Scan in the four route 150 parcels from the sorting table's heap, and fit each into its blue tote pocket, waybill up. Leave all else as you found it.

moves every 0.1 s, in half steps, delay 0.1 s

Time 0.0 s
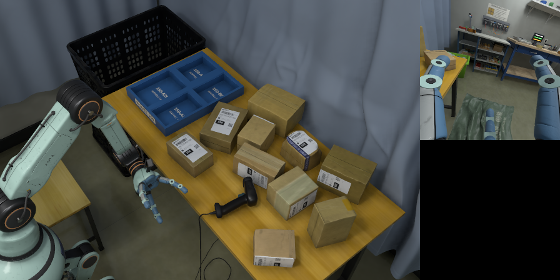C549 R461824460557507418419526447142t500418647i571541647m429541647e406737492

hold
Rt500498499i502501499m498501499
Rt500490495i509505495m491505495
Rt500481488i518510489m482510489
Rt500476483i521513484m479512484
Rt500481485i517510486m483510486
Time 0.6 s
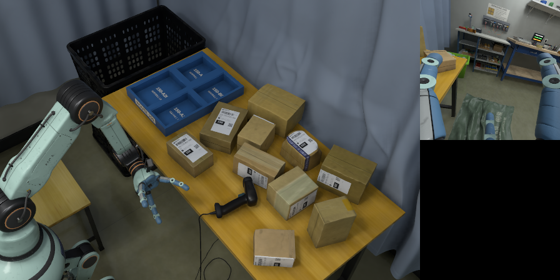C549 R461824460557507418419526447142t500405639i582547640m418547640e406737492

Rt500490491
hold
Ri502501498
hold
R498494501504500499500
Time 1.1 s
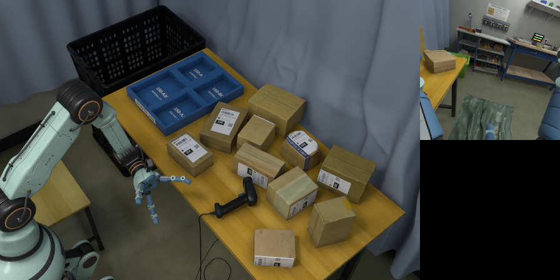C549 R461824460557507418419526447142t500391627i595555629m405555629e406737492

R492484503511500498500
R484464506523502494500
R476444507537506490500
R469424511549508487500
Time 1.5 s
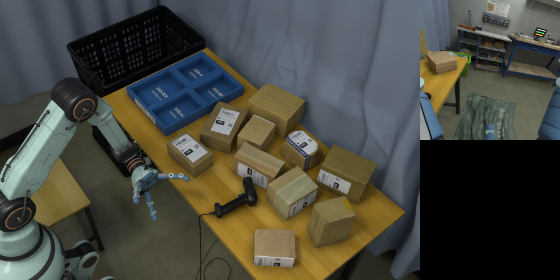C549 R459820461556513418420532450142t500391627i595555629m405555629e402731489

R463408513558512485500
R460398512563518487500
R458396513566522487500
R460398512564526488500
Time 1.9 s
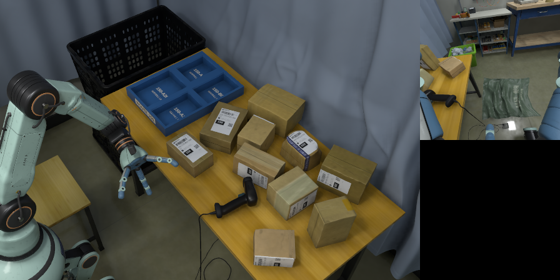C549 R452802464552540425422557476142t500391627i595555629m405555629e381709470

R460398512561530490500
R460398512560534493500
R460398512558538497500
R460398512555542499500
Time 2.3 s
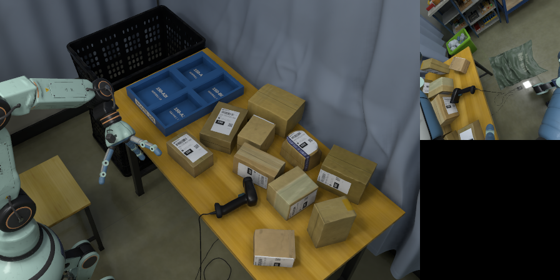C549 R442780467542569441427565523142t500391627i595555629m405555629e361700448

R460400512553544500500
R460400512553546503500
R459400511550548507500
R462402511547550512500
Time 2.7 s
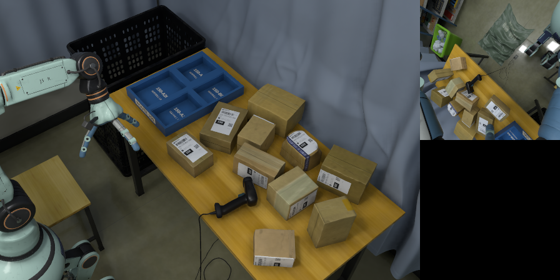C549 R433758471527589464443546568142t500391627i595555629m405555629e348699439

R462404511544552516500
R466412511538546518500
R471426507531540518500
R480446506522532514500
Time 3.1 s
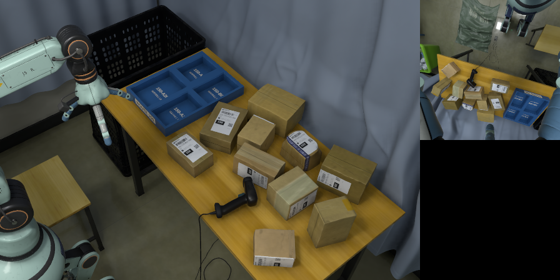C549 R424738475510599489471513595142t500391627i595555629m405555629e344699441

R486464504514522510500
R492482503507510507500
hold
R502500499
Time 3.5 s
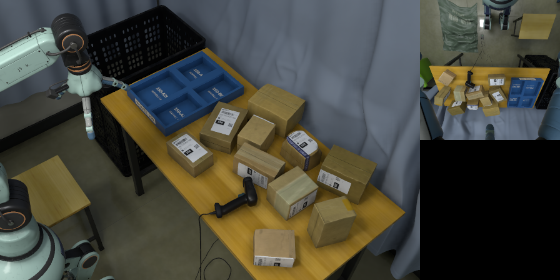C549 R420729476502600501487499599142t500391627i595555629m405555629e345699444

hold
R500500500500502500500
B504501500
B511502500
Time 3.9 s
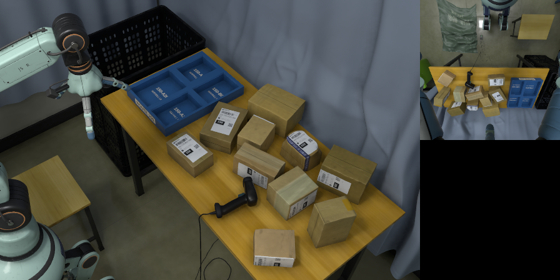C549 R420729476502600501487499599142t500391627i595555629m405555629e345699445

B515502500
B511501500
hold
B500500500
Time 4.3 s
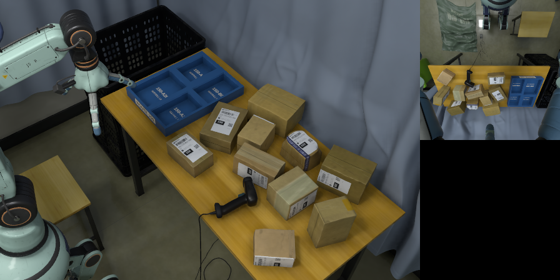C549 R424729480501600501488499599142t500391627i595555629m405555629e349699448

B501501500
B503501499
B504501499
B505501500
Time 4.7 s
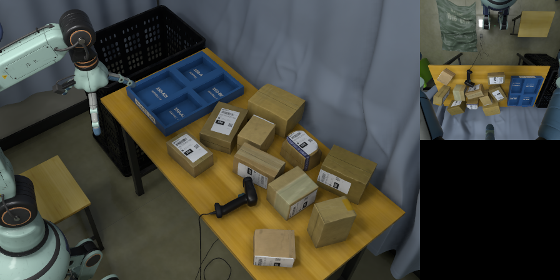C549 R424729480502600501488499599142t500391627i595555629m405555629e349699449

R499500498 B506501500
B507501500
B508501500
B509501500
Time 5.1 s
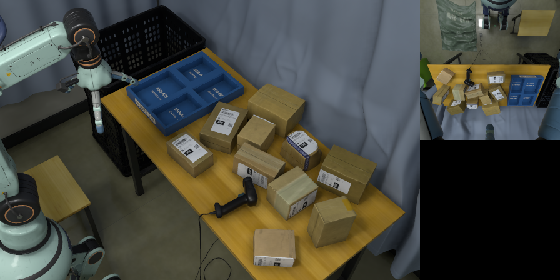C549 R426729482502600501488499599142t500391627i595555629m405555629e351699451

B509501500
B509501500
B510502500
B510502500
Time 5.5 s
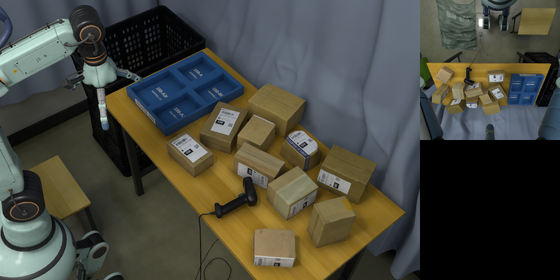C549 R429729485502600501488499599142t500391627i595555629m405555629e354699453

B511502500
B511501499
B510501499
B510502500
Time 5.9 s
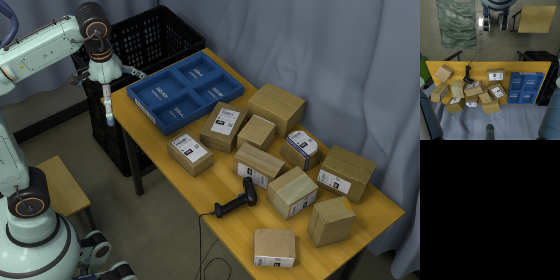C549 R432729488502600501488499599142t500391627i595555629m405555629e357699457

B510502500
B510502500
B510501500
B509501500
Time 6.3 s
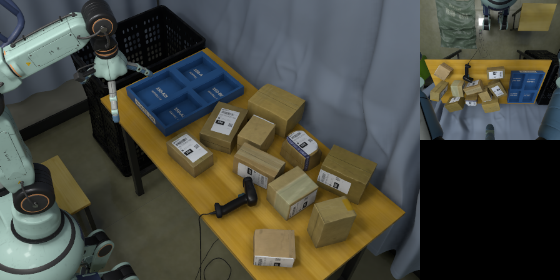C549 R435729491502600501488499599142t500391627i595555629m405555629e360699460

B509501500
B508502500
B507502500
B506501499
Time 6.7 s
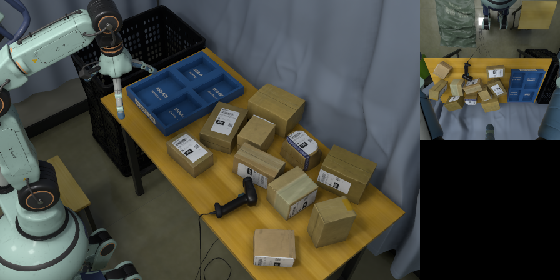C549 R438729494502600501488499599142t500391627i595555629m405555629e363699463

B506500499
B505500500
B504501500
hold
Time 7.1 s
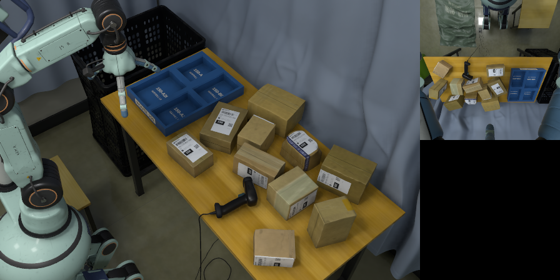C549 R440729496502600501488499599142t500391627i595555629m405555629e364699464

B501500500
hold
hold
B501500500
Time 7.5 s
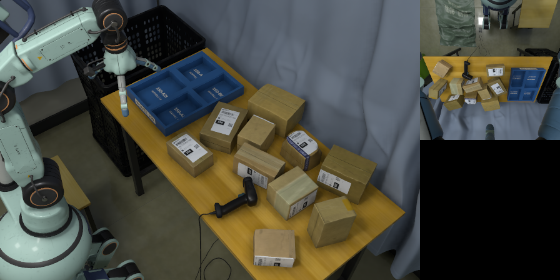C549 R440729496502600501488499599142t500391627i595555629m405555629e365699465

hold
B501501500
B502501500
hold
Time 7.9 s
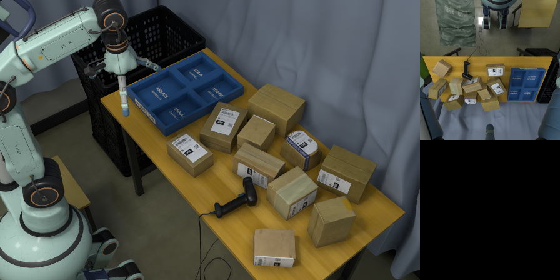C549 R440729496502600501488499599142t500391627i595555629m405555629e365699465

B502500500
B503500500
B503500500
B503501500
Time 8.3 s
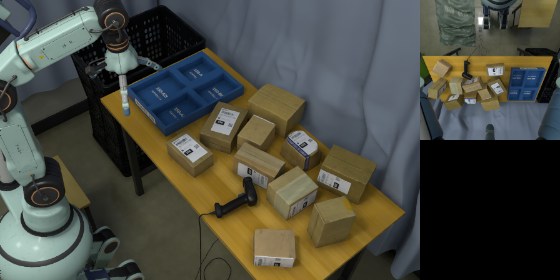C549 R441729497502600501488499599142t500391627i595555629m405555629e366699466

B504501500
B504501500
B504500500
B504500500
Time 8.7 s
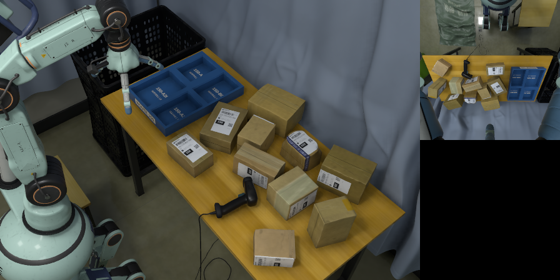C549 R442729498502600501488499599142t500391627i595555629m405555629e367699467

B504501500
B505501500
B505501500
B505501500
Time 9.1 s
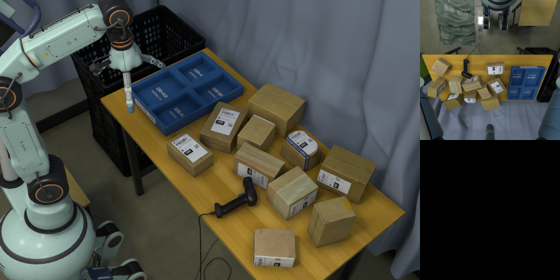C549 R443729500502600501488499599142t500391627i595555629m405555629e368699469

B505501500
B505501499
B505501499
B505500500
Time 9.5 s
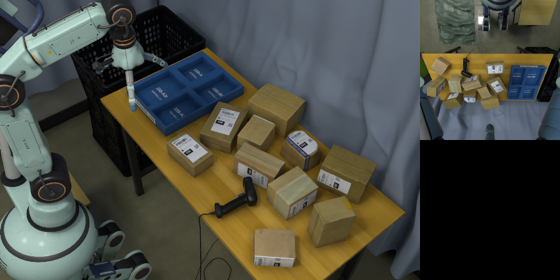C549 R445729501502600501488499599142t500391627i595555629m405555629e370699470

B506500500
B506501500
B505501500
B505501500
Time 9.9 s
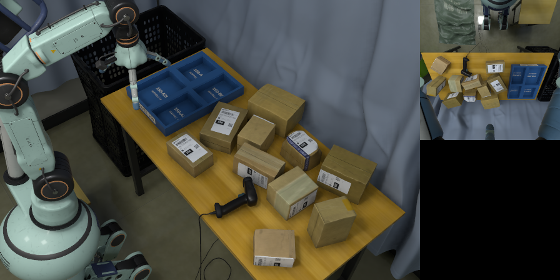C549 R447729503502600501488499599142t500391627i595555629m405555629e372699472

B505501500
B505501500
B505501500
B505501500
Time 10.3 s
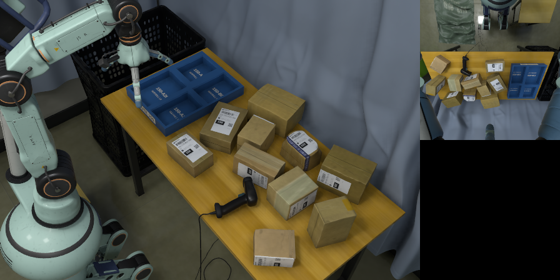C549 R448729505502600501488499599142t500391627i595555629m405555629e373699474

B505501500
B505500500
B504500500
B504501500
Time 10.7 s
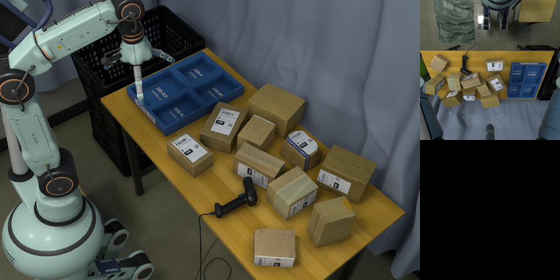C549 R450729506502600501488499599142t500391627i595555629m405555629e375699475

B504501500
B504501500
B503500500
B503500500
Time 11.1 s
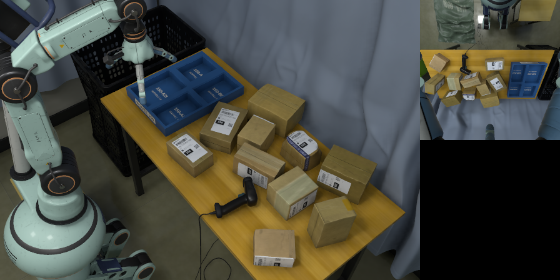C549 R451729508502600501488499599142t500391627i595555629m405555629e376699476

B499500500
hold
hold
hold
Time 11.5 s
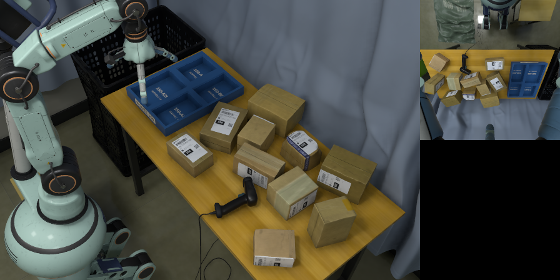C549 R451729508502600501488499599142t500391627i595555629m405555629e376699477

hold
hold
hold
hold
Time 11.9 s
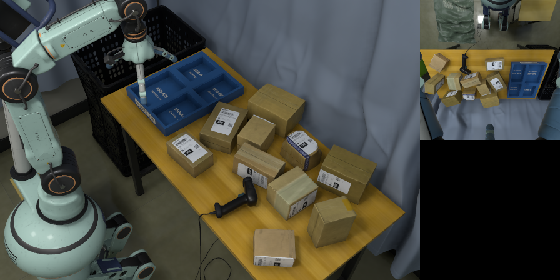C549 R451729507502600501488499599142t500391627i595555629m405555629e376699476

hold
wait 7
B497500500
B495499500
B495499500
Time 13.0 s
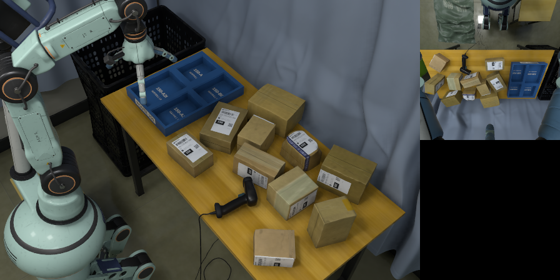C549 R451729507502600501488499599142t500391627i595555629m405555629e375699476

B496499500
R501498502 B502500500
R500488500e500490500
R504476502e499476498
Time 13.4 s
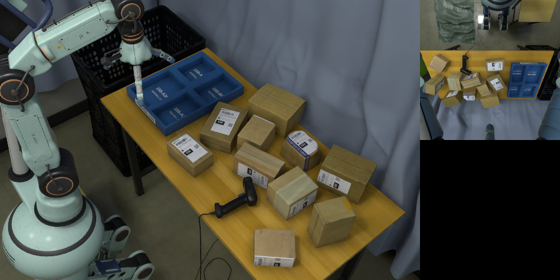C549 R450728506502600501488499599142t500391627i595555629m405555629e375699475

R500464500e502464499
R496452498e504460499
R500450500e504460499
R504452502e503460501
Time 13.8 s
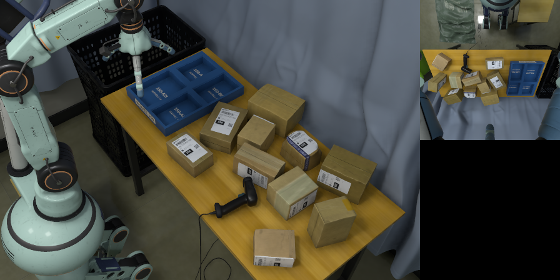C549 R450719506502600501488499599142t500391627i595555629m405555629e376693476

R501456502e502460499
R500460500e500460500
R500460500e499460498
R500460500e499458498
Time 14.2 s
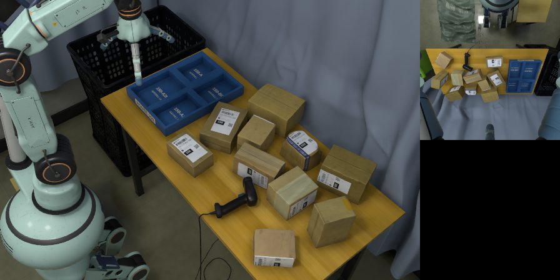C549 R450709507502600501488499599142t500391627i595555629m405555629e376684475

R500458500e499456498
R500454500e499454498
R501456502e498454497
R501460502e498454497
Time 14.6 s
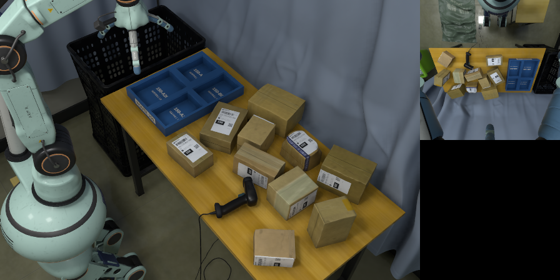C549 R450699507502600501488499599142t500391627i595555629m405555629e376674475

R500466500e495456496
R500478500e494460494
hold
R500502500
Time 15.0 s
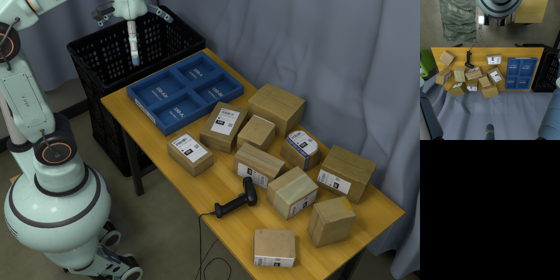C549 R450693507502600501488499599142t500391627i595555629m405555629e376665474

hold
hold
hold
R513510498500508500500t500505503i495497503m504498503
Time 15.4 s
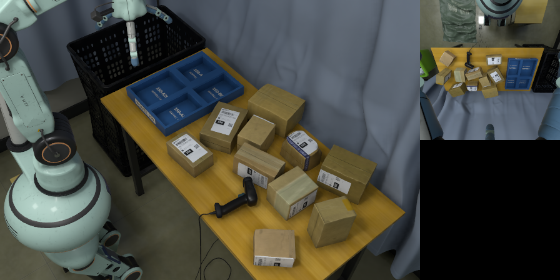C549 R450694506502600501488499599142t500391627i595555629m405555629e375664474

R523522492500520500500t500512510i489493508m511494508
R537540483501536497500i489493508m511494508
R553556474501550497500t500512510i489494509m510494508
R568572469502566496500t500513509i490495508m508495506
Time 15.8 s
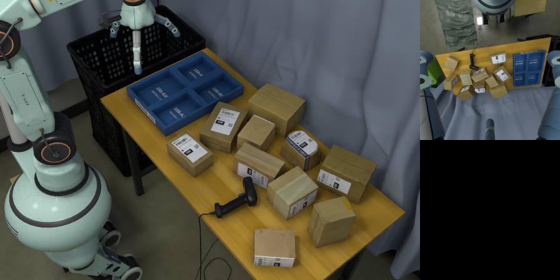C549 R456701504503600501508499600142t500401636i585549636m414550636e376664476

R579584467501576494500t500513508i489494508m512493509
R583590462501578494500t500512507i488493507m512493508
R584592460503580493500t500509504i489493505m511493506
R583590462504580492500t500507502i491495503m510494503
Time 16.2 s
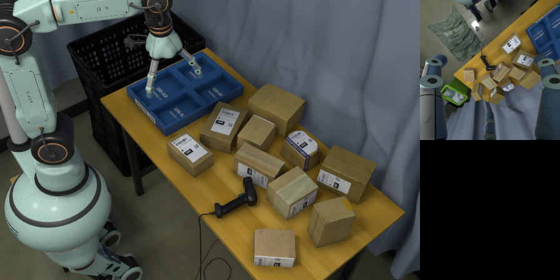C549 R473719495505600500560497580142t500416646i573542645m426543645e383664480

R581590463506580494500t500506500m504498501
R584592463506580494500t500500499i495497502m505498502
R585592462506580494500t500509503i479488504m520488504
R585590462506580491500t500501500i500500499m501499500
